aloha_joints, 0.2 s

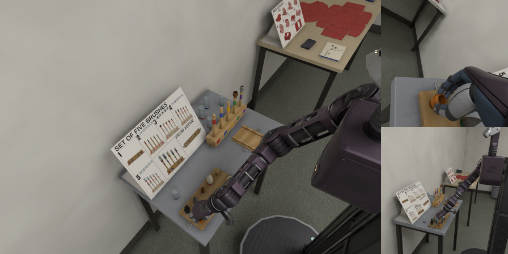R joints 37 -5 -88 70 5 -53 52, 401 207 39, 7 -1 -100, 76 64 5, 16, tips 13 25 104, 20 53 106, 5 55 105, -8 34 53, -18 33 48. Torso joints 774. Base. Camera 182 496 1058, 39 -50 -77, -84 -54 -7
[0.651, -0.084, -1.529, 1.222, 0.081, -0.922, 0.906, 0.20, 0.013, 0.025, 0.104, 0.020, 0.053, 0.106, 0.005, 0.055, 0.105, -0.008, 0.034, 0.053, -0.018, 0.033, 0.048, 0.774, 0.000, 0.000, 0.000]

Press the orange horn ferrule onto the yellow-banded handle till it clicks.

[0.664, -0.067, -1.520, 1.284, 0.097, -0.967, 0.896, 0.02, 0.015, 0.046, 0.097, 0.018, 0.042, 0.102, 0.005, 0.044, 0.100, -0.008, 0.034, 0.052, -0.017, 0.033, 0.047, 0.774, 0.000, 0.000, 0.000]
